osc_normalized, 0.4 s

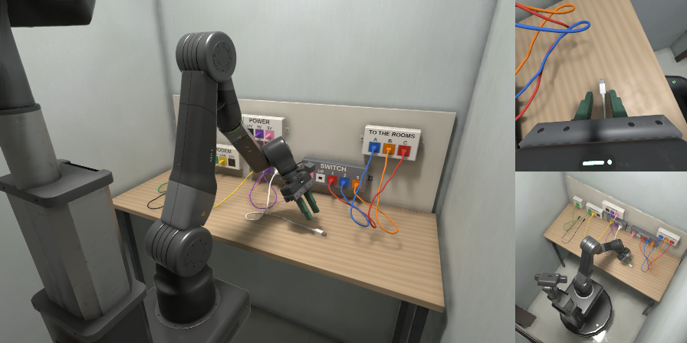R 428 -210 73, 1 -52 -85, -97 20 -14, 30. Base. Camera -345 -433 555, 81 43 -39, 46 -89 -2

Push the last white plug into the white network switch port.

[-0.005, 0.002, -0.012, 0.000, 0.000, 0.000, 0.45, 0.000, 0.000, 0.000]
